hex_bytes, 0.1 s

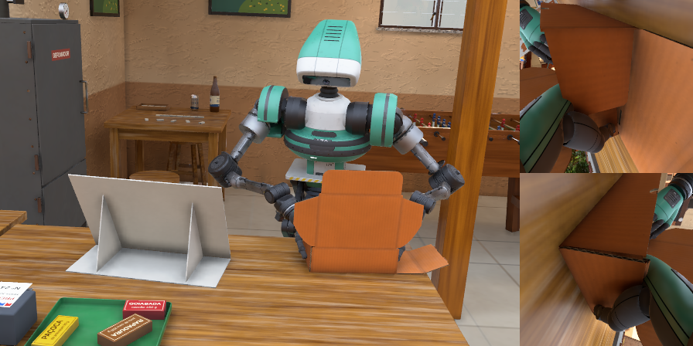R 175 653 1527, -1 66 -75, 100 4 2, 14, tips 15 29 124, 21 58 124, 4 59 123, -12 57 121, -28 60 109. L 410 660 1508, -2 65 -76, 99 -9 -11, 0, tips 15 -42 122, 19 -55 124, 4 -52 123, -13 -52 122, -28 -54 109. Base. Camera 1461, 1 26 97, 100 -4 0

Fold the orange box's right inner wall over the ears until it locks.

81F7FF819800800800E15800800800800800800800800800800800800800800800800800800800800800FFF7FF80B80C800800800800800800800800800800800800800800800
